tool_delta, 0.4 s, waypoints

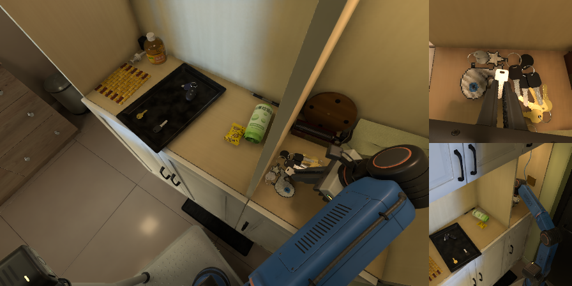R 227 606 201, -35 89 31, 65 -1 76, 9. Camera 636, -4 88 46, 100 5 0

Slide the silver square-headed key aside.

R500507503483504531498
